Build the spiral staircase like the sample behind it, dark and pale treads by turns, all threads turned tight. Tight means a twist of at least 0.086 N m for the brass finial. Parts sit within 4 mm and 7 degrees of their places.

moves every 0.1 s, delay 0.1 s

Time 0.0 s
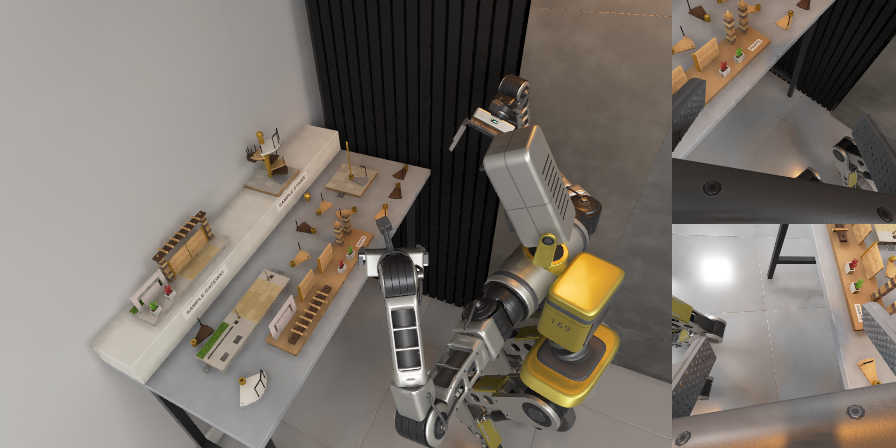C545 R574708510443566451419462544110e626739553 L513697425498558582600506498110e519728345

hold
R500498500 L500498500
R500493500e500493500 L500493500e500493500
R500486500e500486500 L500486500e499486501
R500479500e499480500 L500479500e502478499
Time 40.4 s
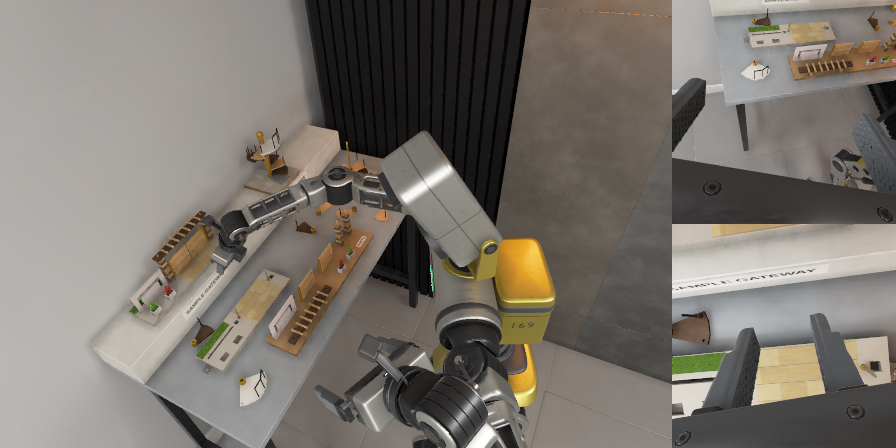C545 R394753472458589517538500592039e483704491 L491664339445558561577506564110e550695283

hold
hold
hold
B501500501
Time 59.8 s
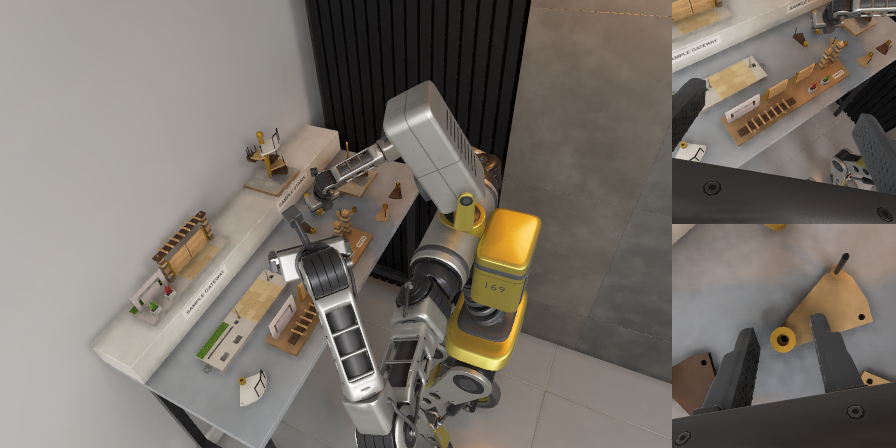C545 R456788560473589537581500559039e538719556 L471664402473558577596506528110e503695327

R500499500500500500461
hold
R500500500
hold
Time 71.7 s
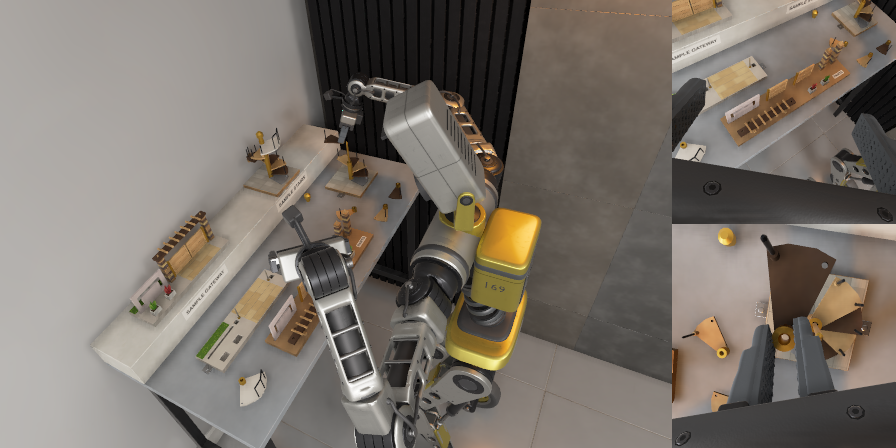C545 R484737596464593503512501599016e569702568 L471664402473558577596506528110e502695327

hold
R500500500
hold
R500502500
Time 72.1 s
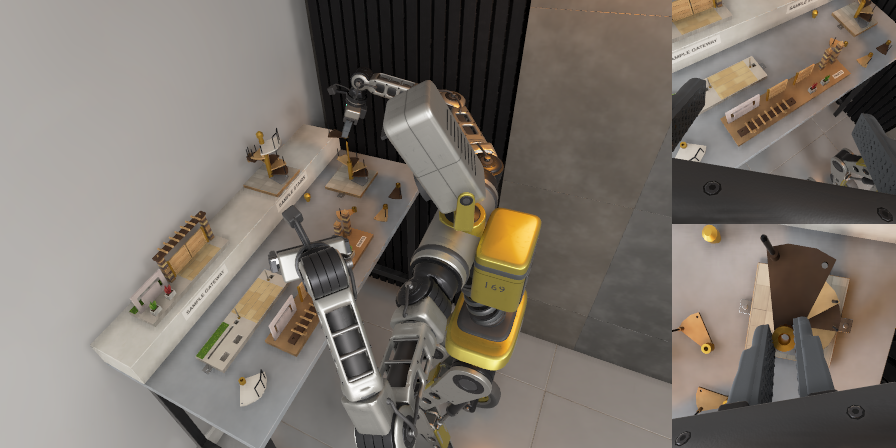C545 R486736600464593504511500599016e570702568 L471664401473558577596506528110e502695327

R500507500
R499512500500501500500
R500513500
R500511500
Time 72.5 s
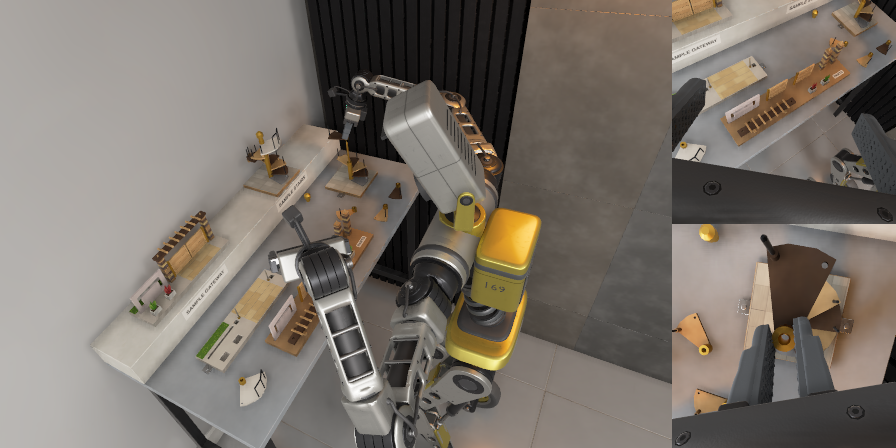C545 R486740600465593504512500599016e570703568 L471664402473558577596506528110e502695327

R500510500
R500512499
R500516500
R500520500
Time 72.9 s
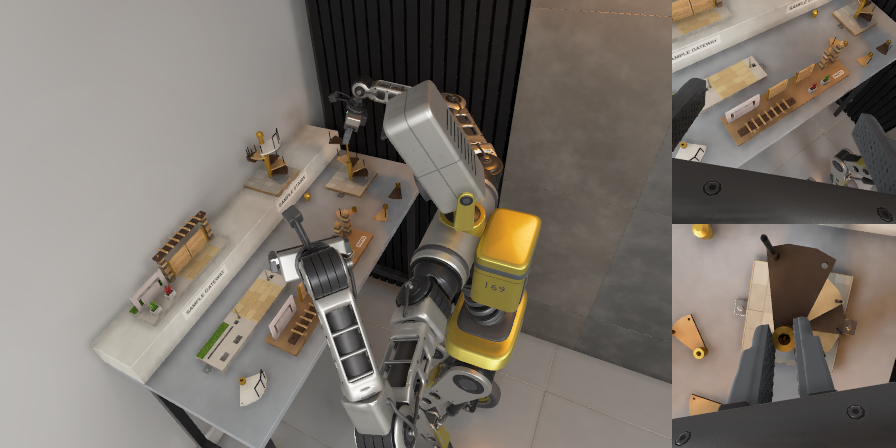C545 R486744600464593504512500599016e571705568 L471664401473558577596506528110e502695327

R500521500
R500519500
R500515500
R500512500
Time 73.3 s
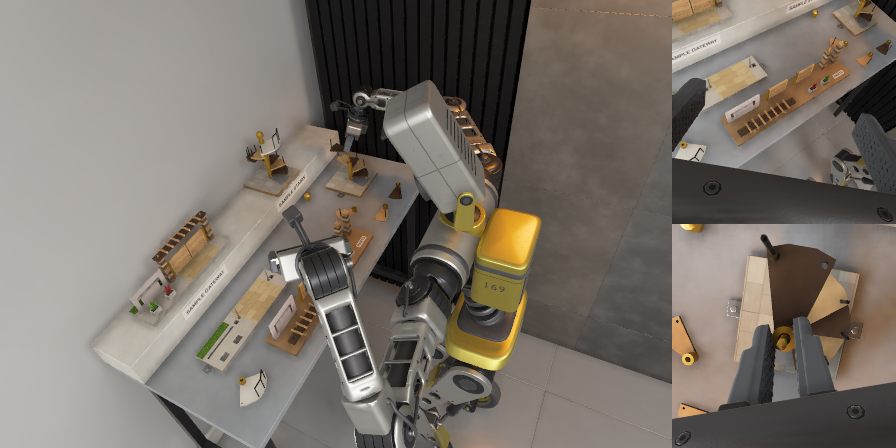C545 R486753600464593504512500599016e572708569 L471664402473558577596506528110e502695327

R500511500
R500510500
R500507500
hold
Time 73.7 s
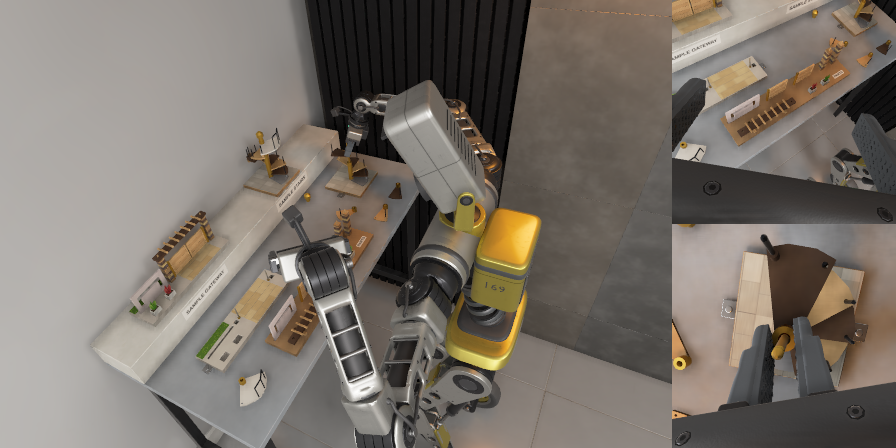C545 R486758600464593504512500599016e572709569 L471664402473558577596506528110e502695327

hold
hold
R500505500
R500510500e499499501
R500512500
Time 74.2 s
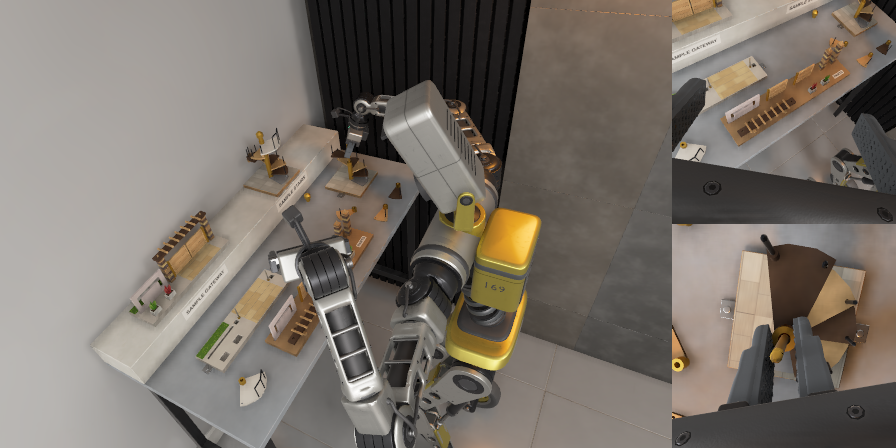C545 R486760600464593504512500599016e572710569 L471664401473558577596506528110e502695327

R500509500
R500507500
R500504500500500500518
R500502500
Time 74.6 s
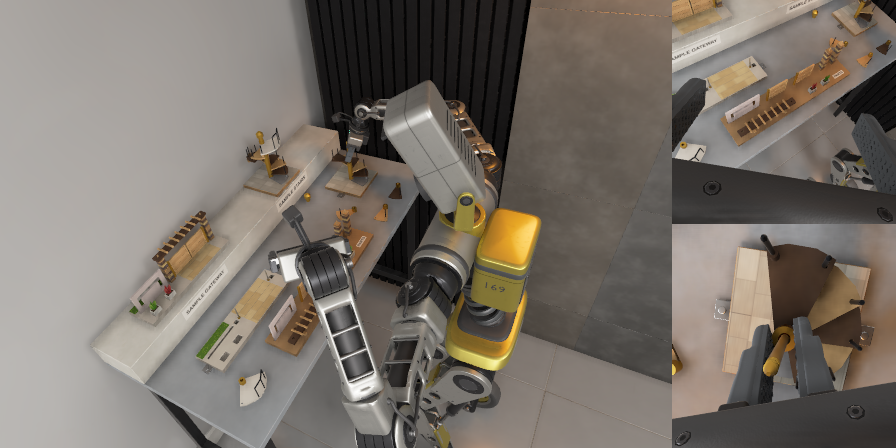C545 R486763600464593504512500599016e572710569 L471664402473558577596506528110e502695327

hold
hold
hold
hold
R508488499
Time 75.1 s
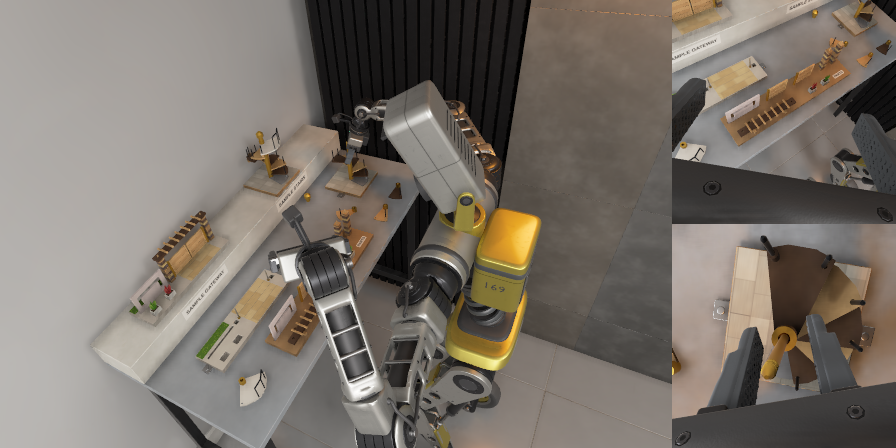C545 R486764600464593504512500599034e572710569 L471664401473558577596506528110e502695327

R516477496
R517470483500501500500
R513473468
R504486457
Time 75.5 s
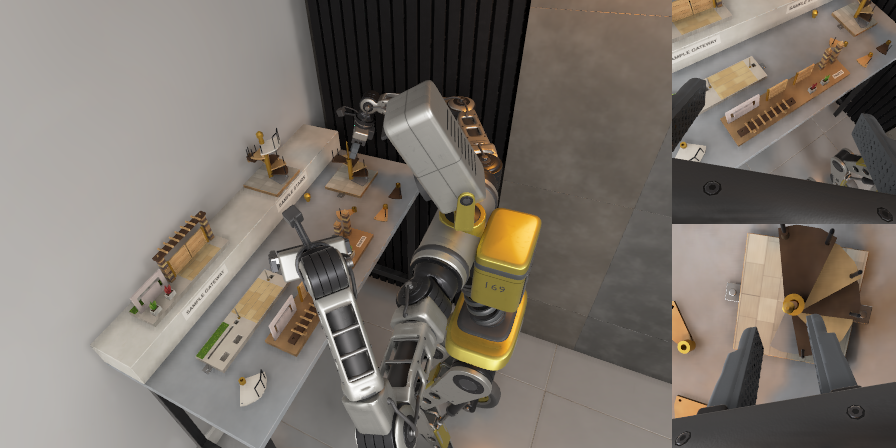C545 R492753593464593505513500599034e581707569 L471664402473558577596506528110e502695327

R497501452500500500505
R494515451
R493523453499501500500
R493530456
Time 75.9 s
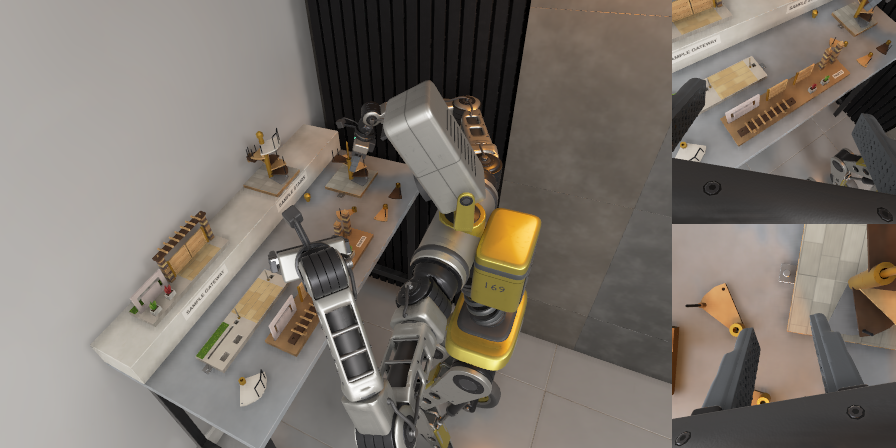C545 R491756575464593505513500599039e582708569 L471664401473558577596506528110e502695327

R494534461
R495534470500500500500
R497530480e492504500
R499518490e496501500
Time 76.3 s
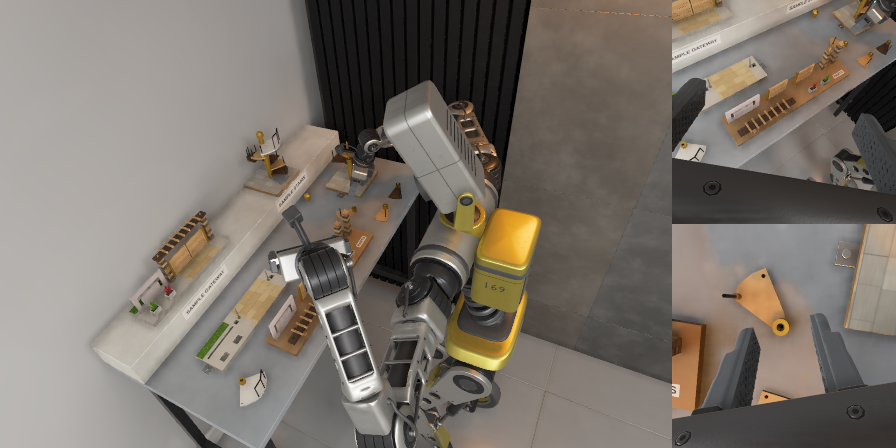C545 R488770560464593505514500599039e579712569 L471664401473558577596506528110e502695327

hold
R500500500
hold
R499502500
R499511500500498500500
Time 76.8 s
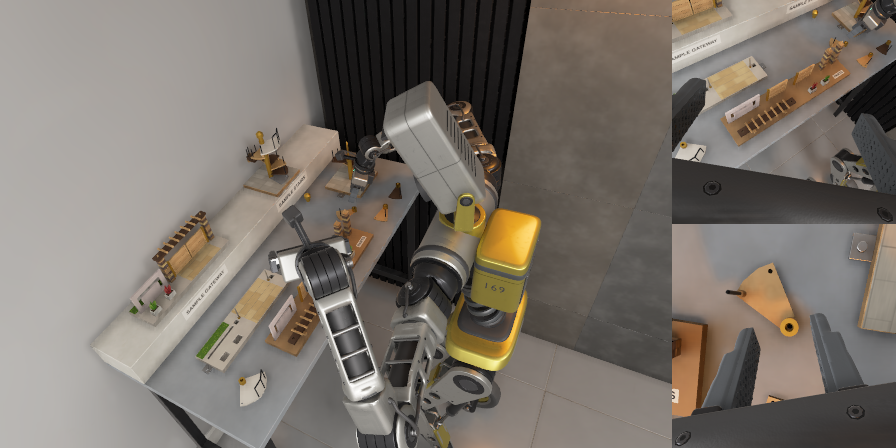C545 R488773559464593505514500599039e578712569 L471664401473558577596506528110e503695327

R499521501500496500500
R500527501
R500528500500498500500
R500522499
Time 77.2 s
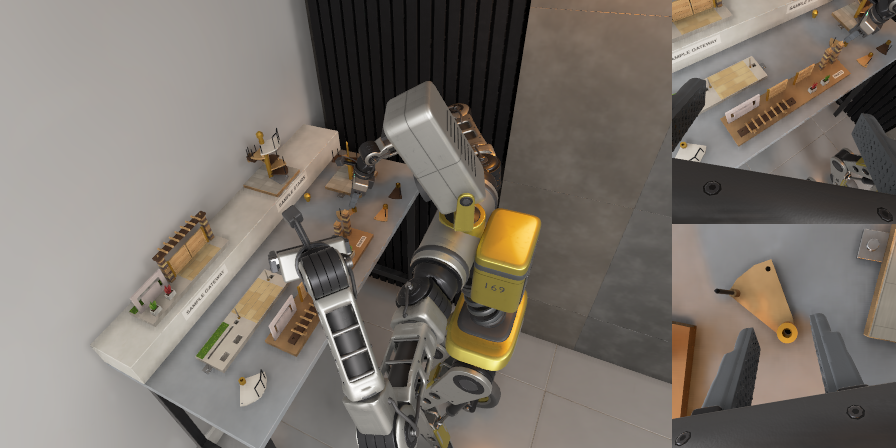C545 R487782559464593504510500599039e576715569 L471664402473558577596506528110e503695327

R500514500
R500507500
R500504500
hold
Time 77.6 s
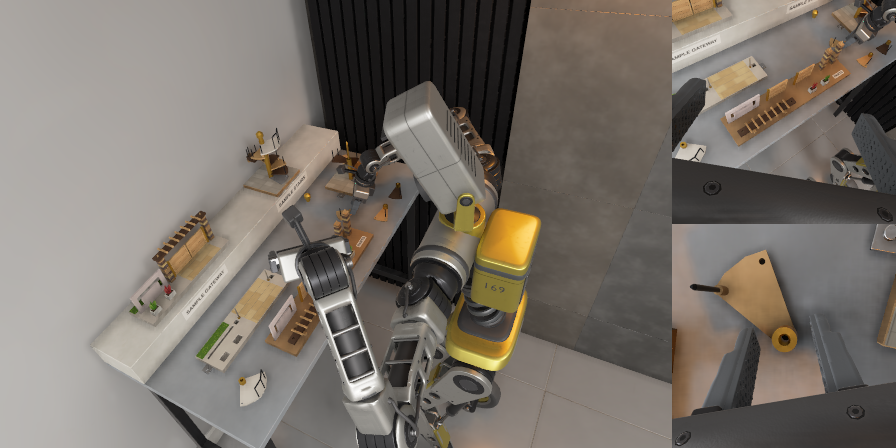C545 R487787559464593503510500600039e576717568 L471664402473558577596506528110e503695327

hold
R500499500500499500461
hold
hold
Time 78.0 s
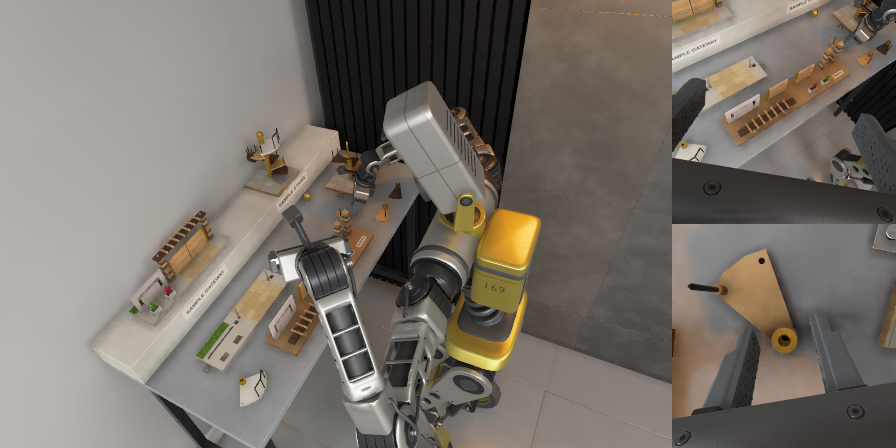C545 R487788559464593503509500600025e576717568 L471664401473558577596506528110e503695327

hold
hold
R500500500
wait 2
R500489500500501500500
R500477502
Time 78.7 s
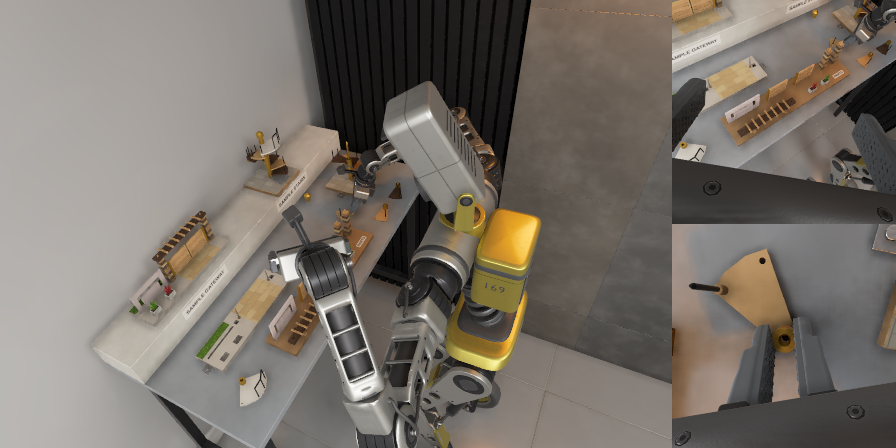C545 R487786559464593503509500600016e576716568 L471664402473558577596506528110e503695327

R500463507500503500500
R500456514500504500500
R499452520500504500500
R498453525500504499500
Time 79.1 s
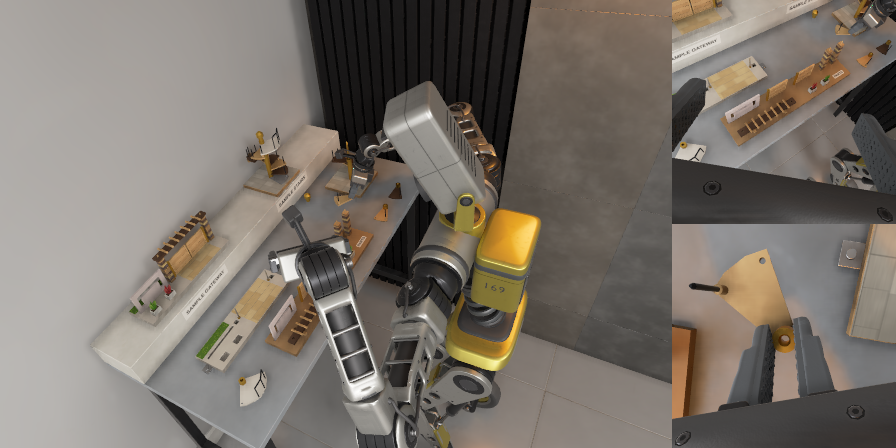C545 R487768564464593505514500599016e578711569 L471664401473558577596506528110e503695327

R498456530500505499500
R498458533500505500500e498486500
R498461536500505500500e496485499
R498463539500504500500
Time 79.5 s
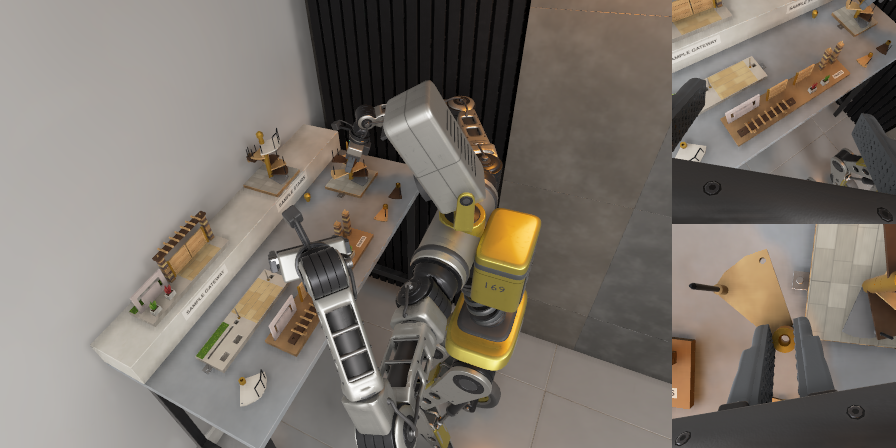C545 R487750578465593507521501598016e578706569 L471664402473558577596506528110e503695327

R498467542501504500500
R498471543501505500500
R498480539500504500500
R498488532500503500500
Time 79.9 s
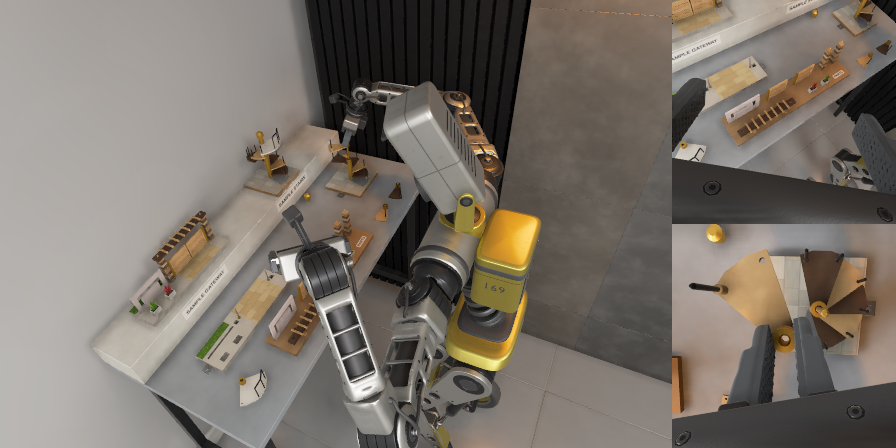C545 R486738595466594509527501596016e572702568 L471664401473558577596506528110e503695327

R499495519
hold
hold
R500500500
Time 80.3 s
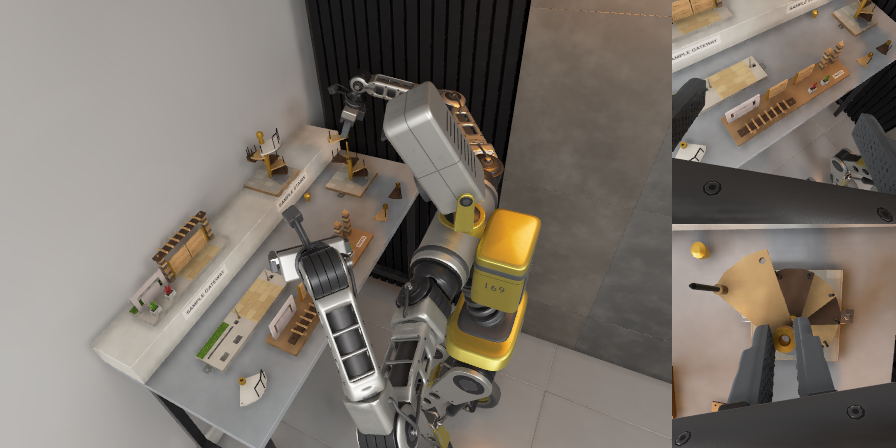C545 R486737600466594509528500596016e570701568 L471664402473558577596506528110e503695327

R500501500
R500506500501500501500
R500511500
R500512501
R499510501
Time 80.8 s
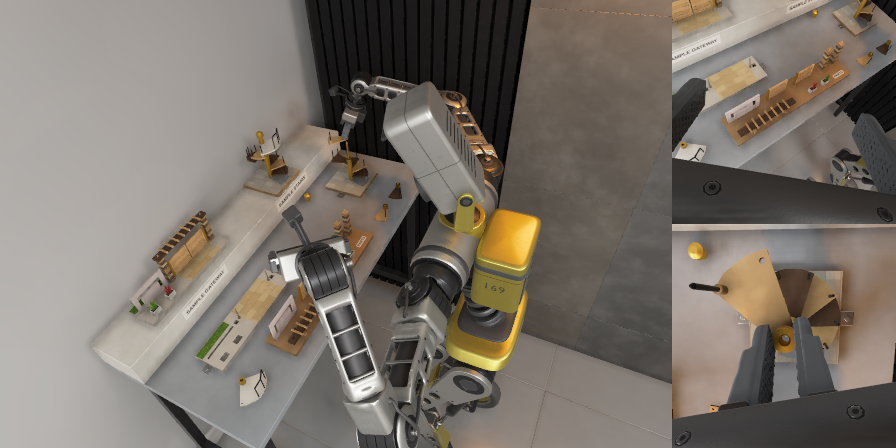C545 R486739600465593511528500596016e571702568 L471664401473558577596506528110e503695327

R499509500
R500510500
R501512500
R500515500
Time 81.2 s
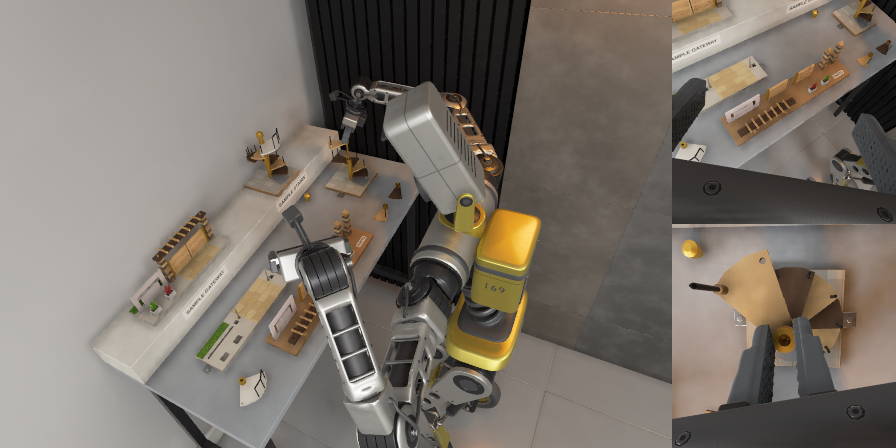C545 R486743600465593510528500596016e571704568 L471664401473558577596506528110e503695327

R500516500
R500514500
R499511500
R499510501
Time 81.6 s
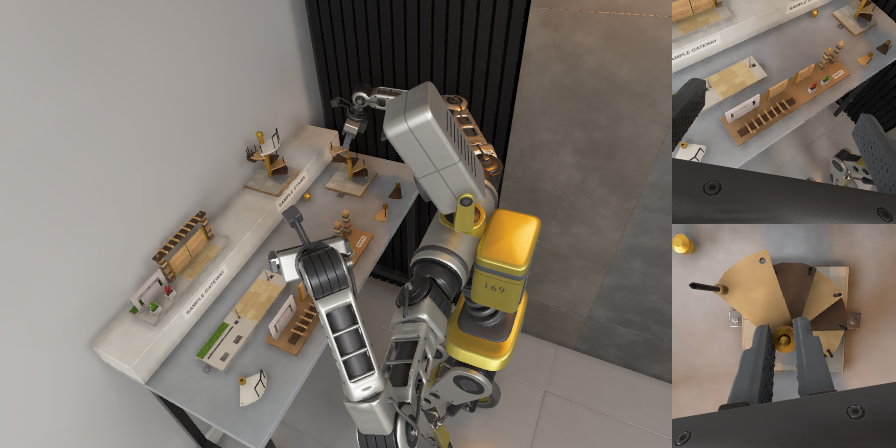C545 R486750600465593511528500596016e572706569 L471664401473558577596506528110e503695327

R499509501
R500509501
R500507501500501500500
hold
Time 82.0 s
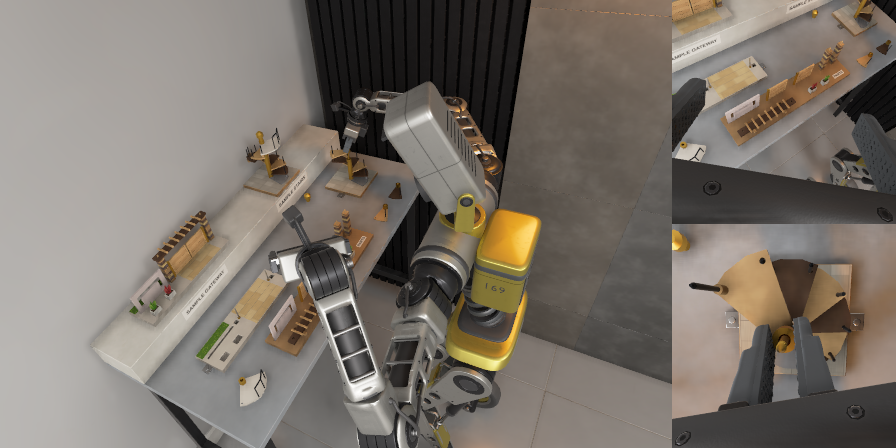C545 R486753600465593510528500596016e572707569 L471664401473558577596506528110e503695327

hold
hold
R499505500
R499511500
R499513500
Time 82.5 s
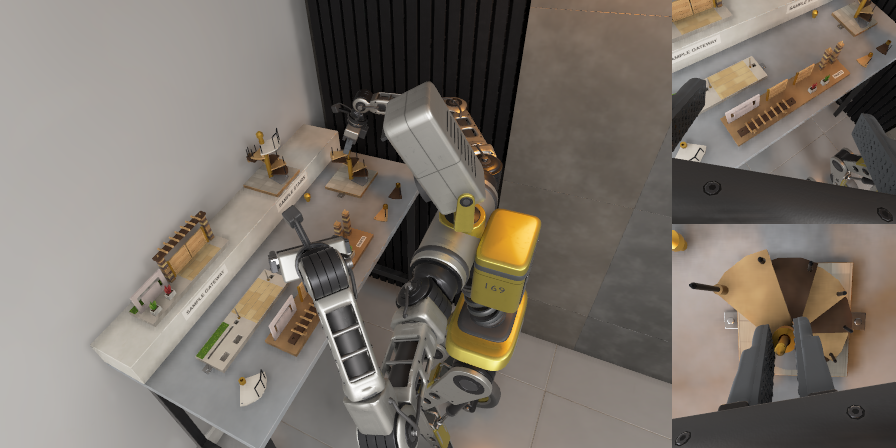C545 R486756600466593511529500596016e572708569 L471664401473558577596506528110e503695327

R500511501
R500507501
R500504501500500500518
hold
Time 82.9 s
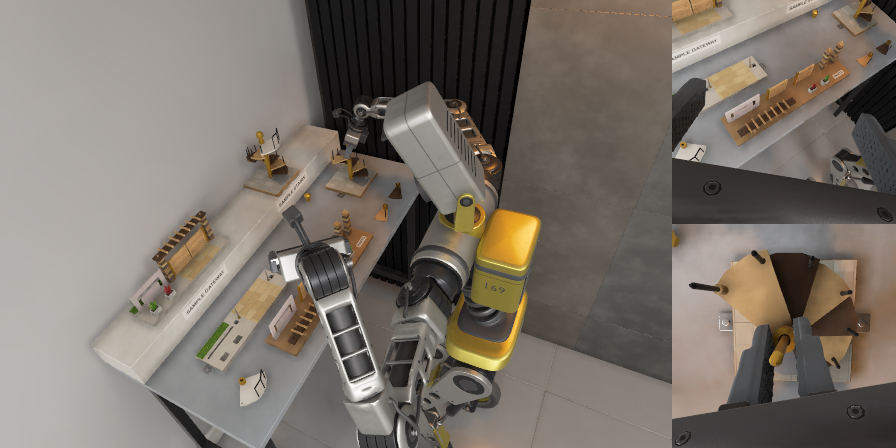C545 R486759600465593510529500596016e572710569 L471664401473558577596506528110e503695327

hold
hold
R500500499
hold
hold
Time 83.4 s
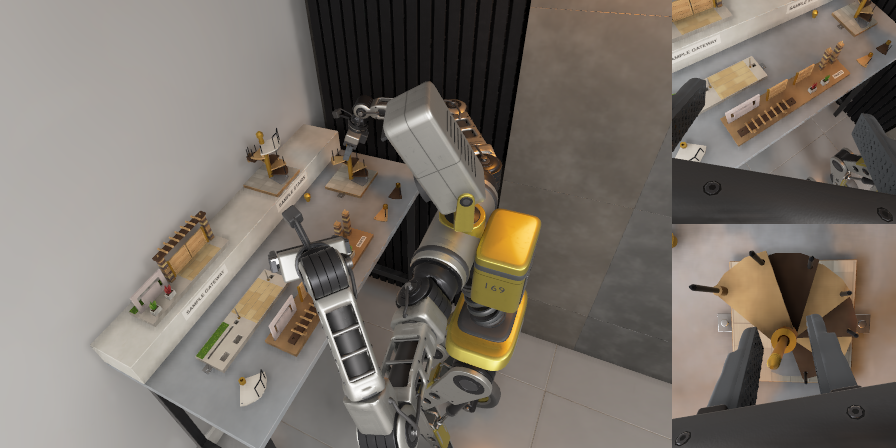C545 R486760600465593510529500596034e572710569 L471664401473558577596506528110e503695327

hold
R508489498
R518479495500502500500
R530477491500505500500
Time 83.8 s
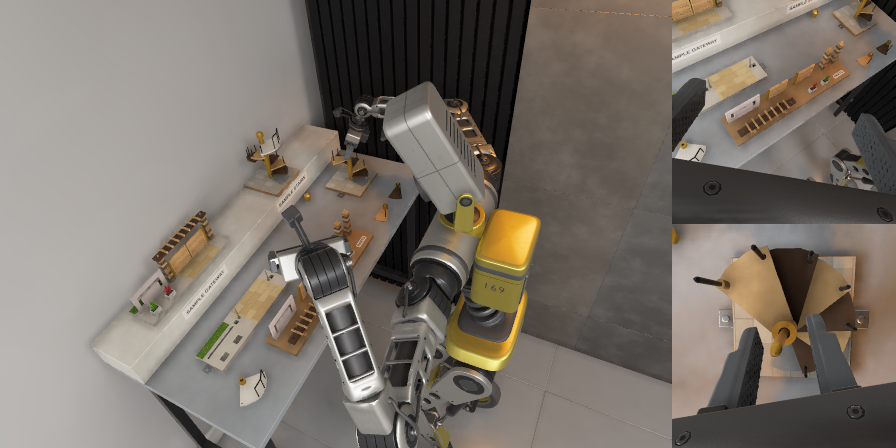C545 R489755599465593511530500595034e576708569 L471664402473558577596506528110e503695327

R540484487500508500500
R546495485500509500500
R548507484500509500540
R547516484499509499540
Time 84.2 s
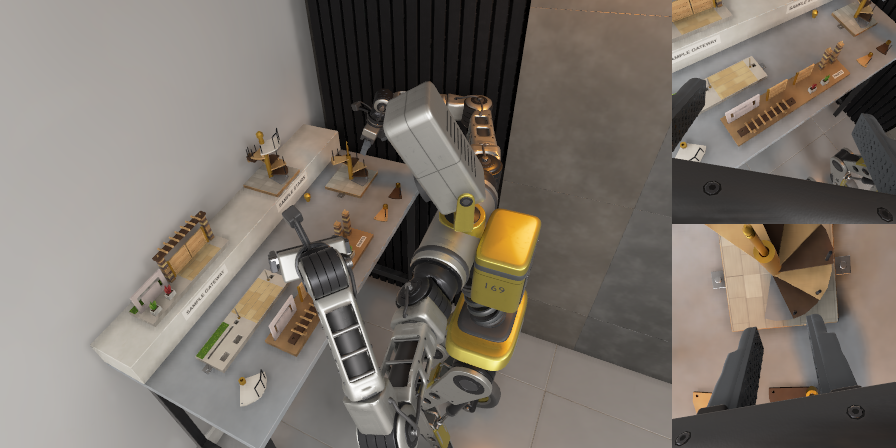C545 R505752594467593515540499592034e590708568 L471664401474558577596506528110e503695327

R545522485499510499540
R541529486499510499519
R535533487499509500500
R524534491499508500500
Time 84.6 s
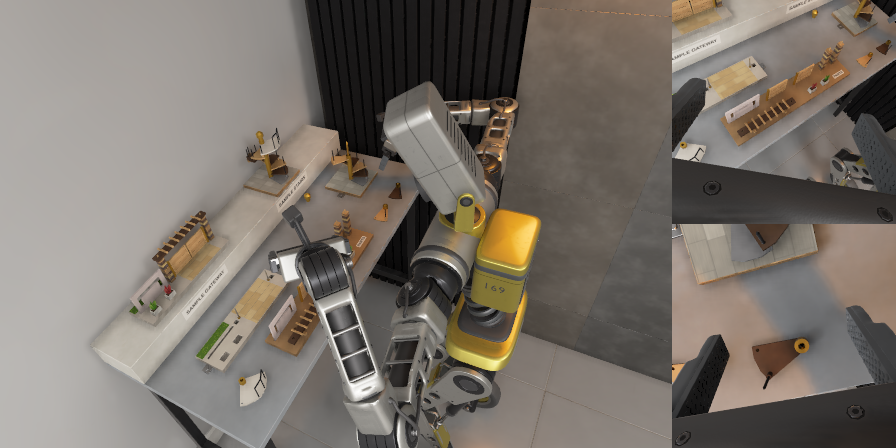C545 R525764587470593519554500584088e612709561 L471664401474558577596506528110e503695327

R513531496500506500500
R505519499500503500500
R501507500
hold
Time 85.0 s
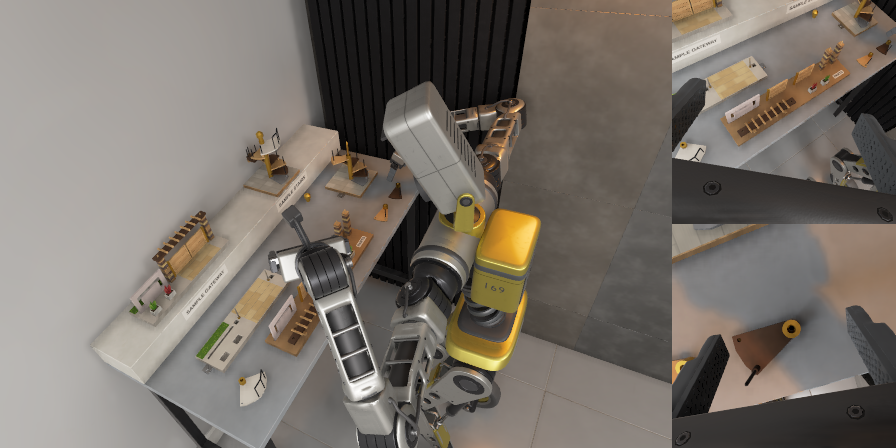C545 R529773585471593521559500581088e614709560 L471664402473558577596506528110e503695327

hold
R501511500500502499460
R501522501500504499460
R501528501500504499461
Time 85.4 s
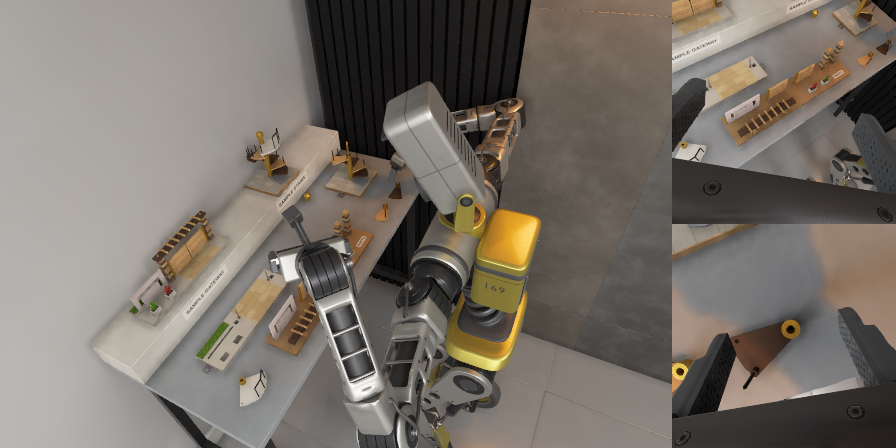C545 R529776585472594521560500580062e614709560 L471664401473558577596506528110e503695327

R501528501
R501522500500501500500
R500514500
R500507500
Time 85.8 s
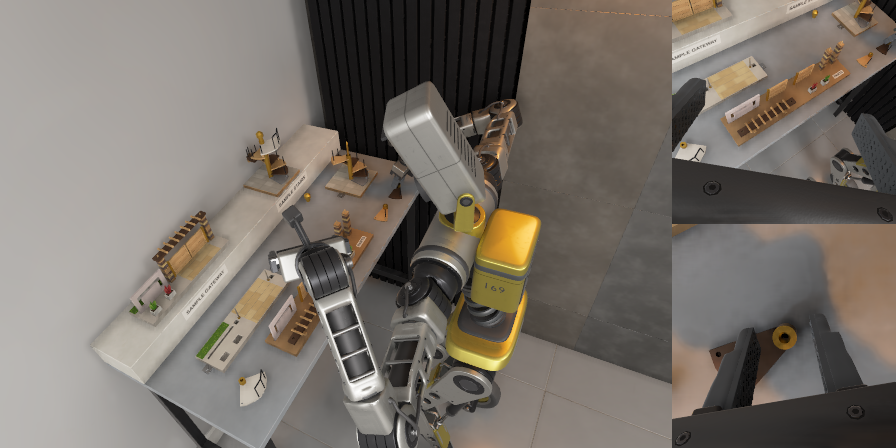C545 R529787586473594522563500578038e611710562 L471664402473558577596506528110e503695327

R500503500
R500501500
hold
hold
R500500500500500500462
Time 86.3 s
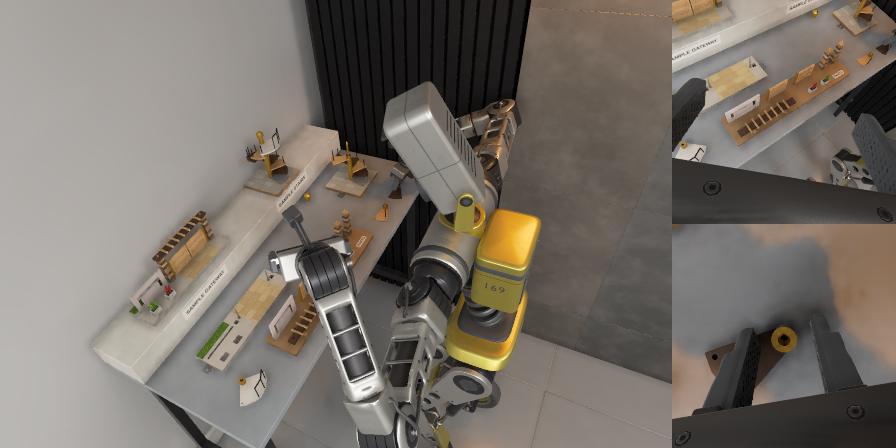C545 R529788586473594522563500578038e610710562 L471664402473558577596506528110e503695327

hold
hold
hold
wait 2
R499485500500502500500
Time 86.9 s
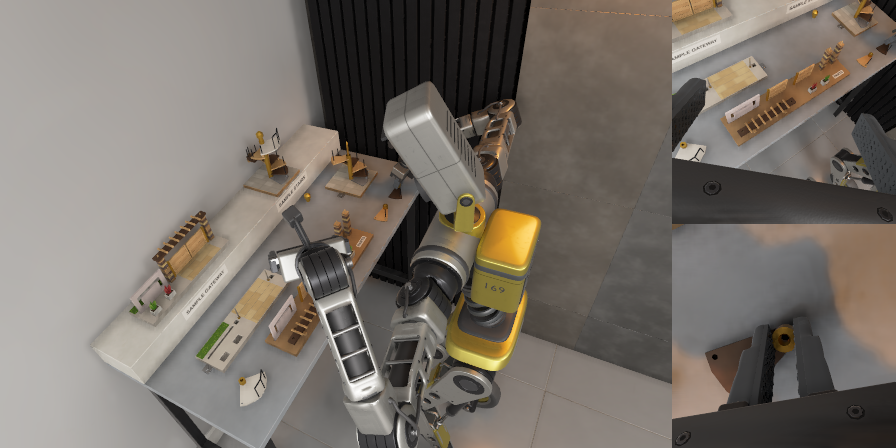C545 R529788586473594522563500578016e610710562 L471664402473558577596506528110e503695327

R498470501500505500500
R494458502500508500500
R489454504500510500500
R481453506500512500500
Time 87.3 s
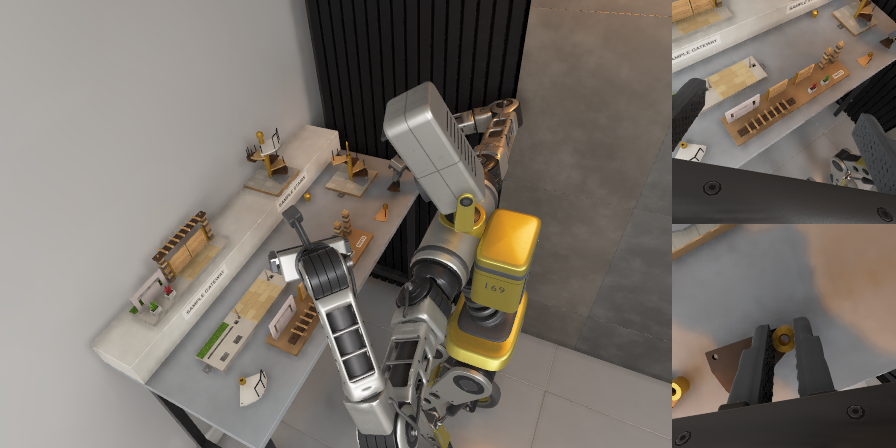C545 R528777586474594524568500573016e611709561 L471664401473558577596506528110e503695327

R474456509500512500500e472497511
R468460511500512500500e463494513 Le495503501
R464464512500512500500
R461467514501512500500
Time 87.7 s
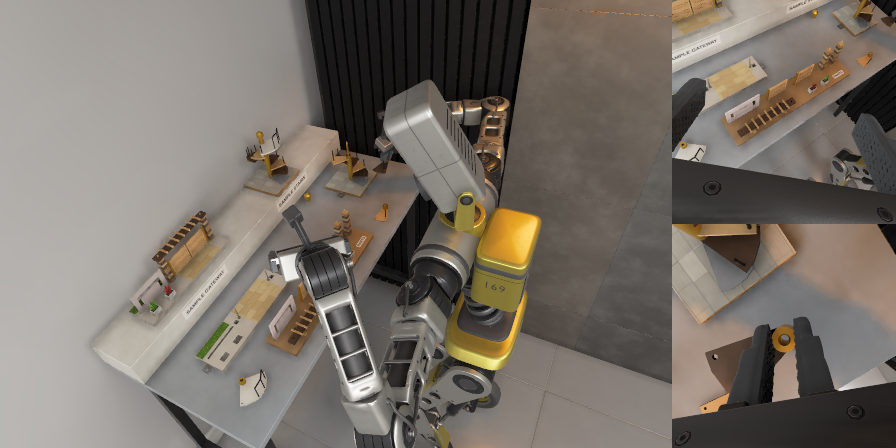C545 R516756591480594528581500559016e596707567 L471665402473558577596506528110e502695327

R459470514500512500500
R458472514500512500500
R458474514501512500500
R460477513501511500500
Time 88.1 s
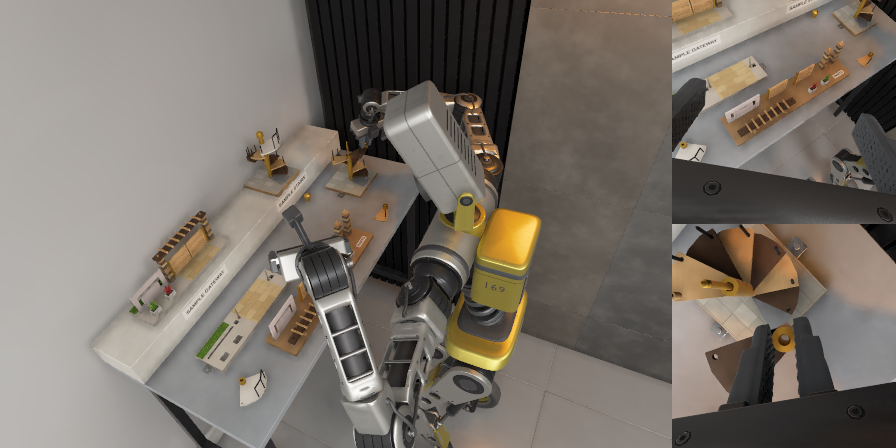C545 R501745596485594531589500545016e580705569 L471664402473558577596506528110e502695327

R466481511501509500500
R480489507501505500500
hold
hold
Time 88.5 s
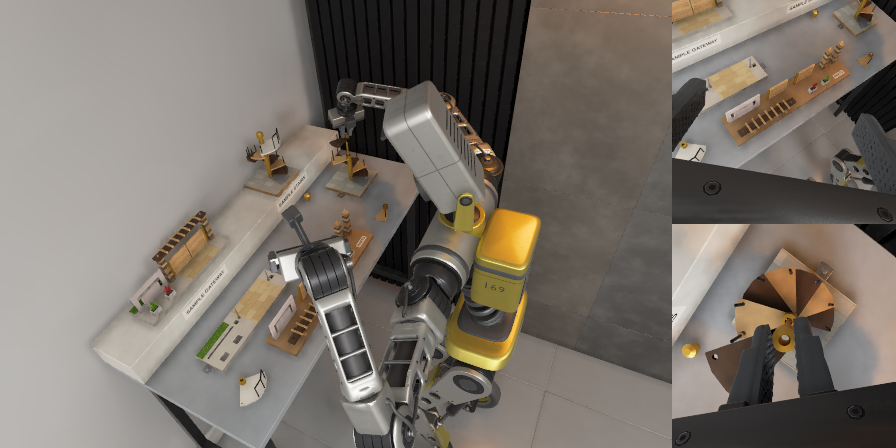C545 R487737600489594533594499533016e562701567 L471664401473558577596506528110e502695327

hold
R500506500499501500500e502498500
R500511501 Le501499500
R500511501
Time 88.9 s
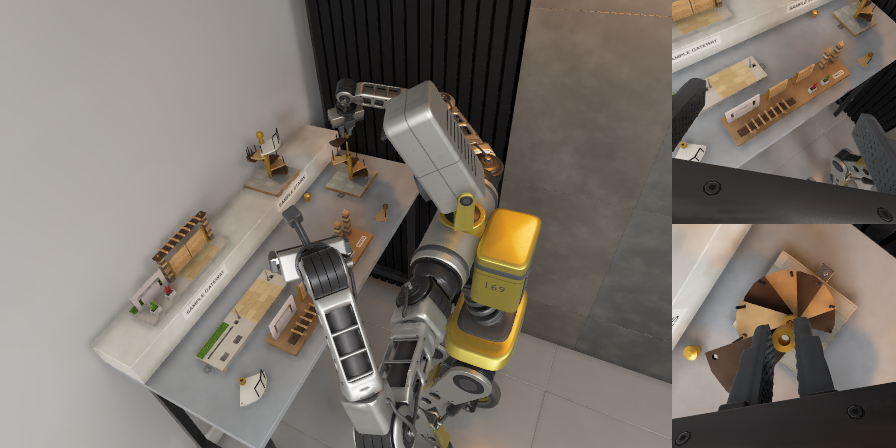C545 R487738601489594533595499532016e562701567 L471664401473558577596506528110e502695327

R500510500500500501500
R500509500
R500509500
R500510500
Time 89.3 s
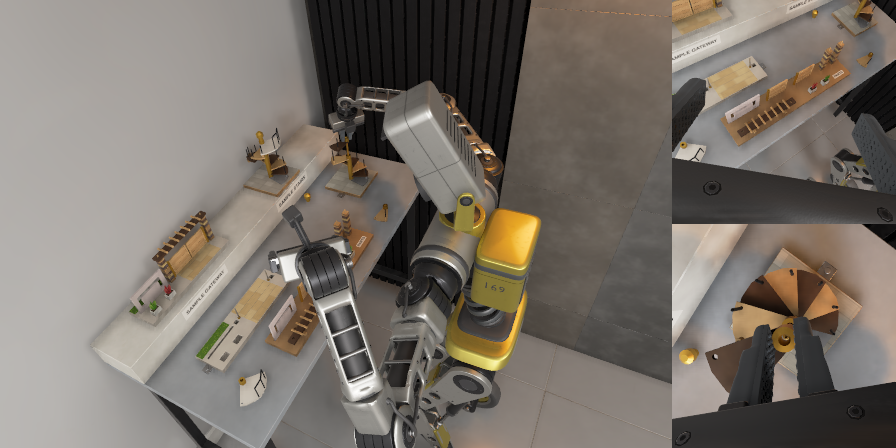C545 R487742601488594533595500532016e563702567 L471664401473558577596506528110e502695327

R500511501
R500511501
R500510501
R500510501
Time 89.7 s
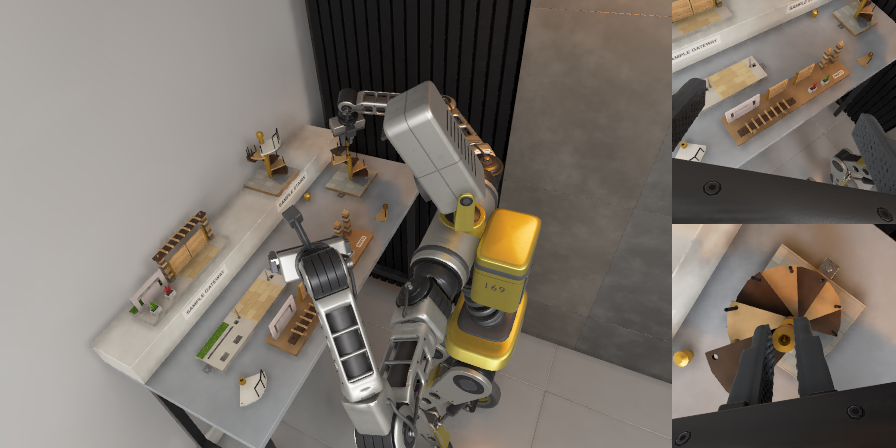C545 R487747601488594533595500532016e563704567 L471664401473558577596506528110e502695327

R500509501
R500506501
hold
hold
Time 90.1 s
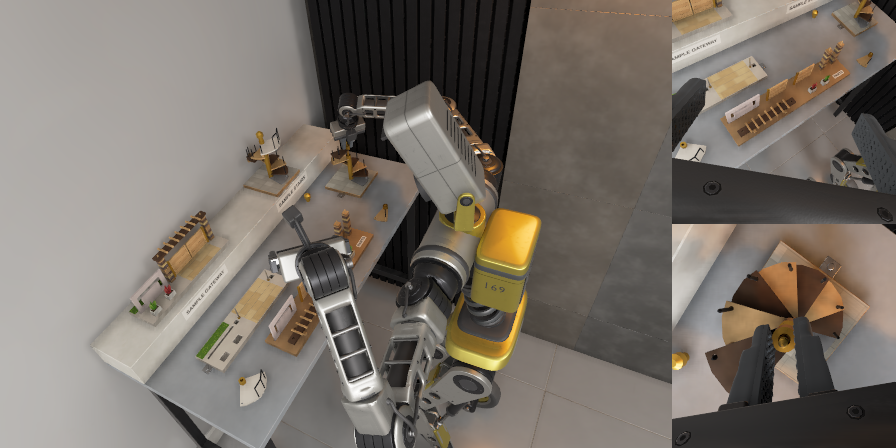C545 R487750601488594533595500533016e563705567 L471664401473558577596506528110e502695327

hold
R500507501
R500513501
R500514501
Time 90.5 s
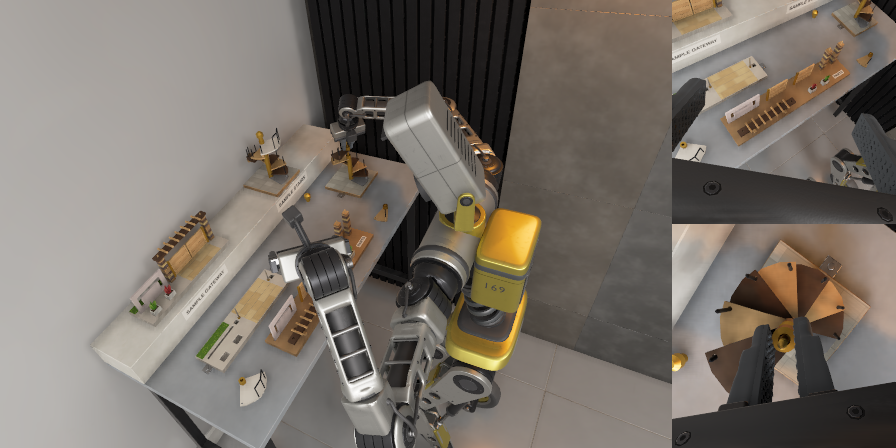C545 R487752601488594533595500532016e563706567 L471664401473558577596506528110e502695327

R500511501
R500508501
R500505501500500500518
R500502501
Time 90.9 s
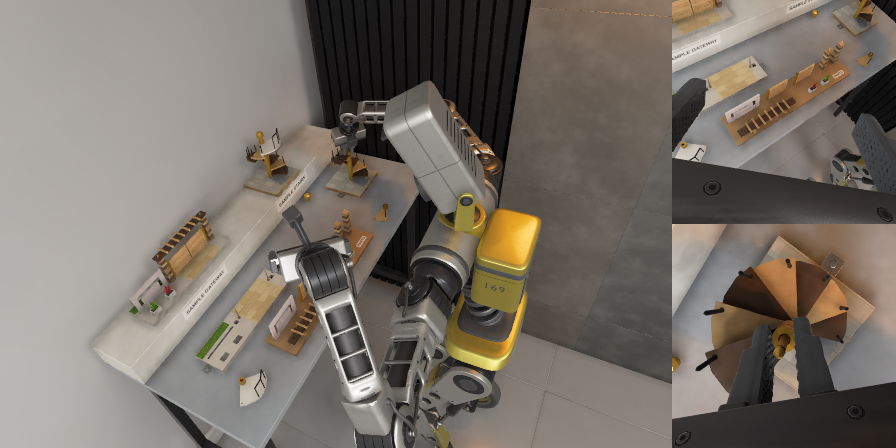C545 R487756601488594533595500532027e564707567 L471664401473558577596506528110e502695327

hold
hold
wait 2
R502492494
R505483487500499500500
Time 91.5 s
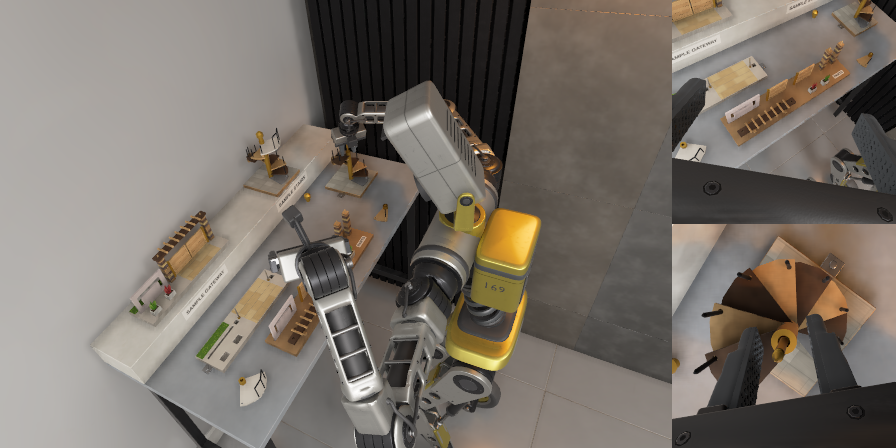C545 R487755600489594533595500532034e564707567 L471664402473558577596506528110e502695327

R512478476500495500500
R519481467500491499500
R525492462500489500500
R528505460500489500500
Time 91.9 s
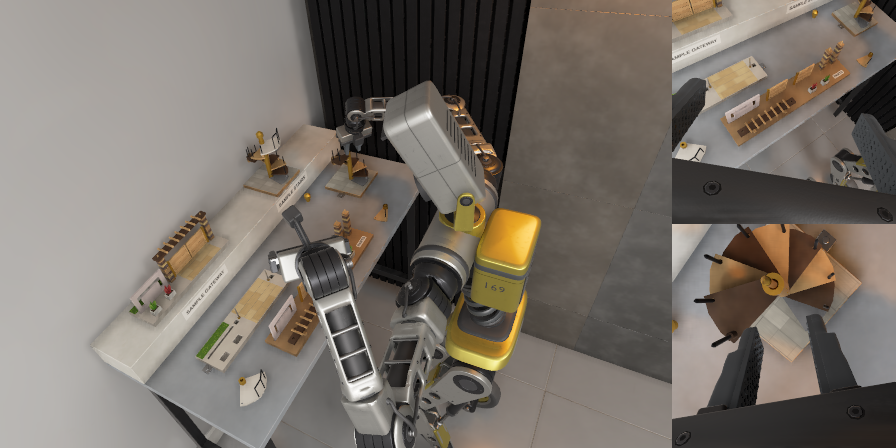C545 R494748587485594532590500543034e574705569 L471664401473558577596506528110e502695327

R530514460499489499500
R530519461499489499540
R529523462499488500540
R528527464499488500534
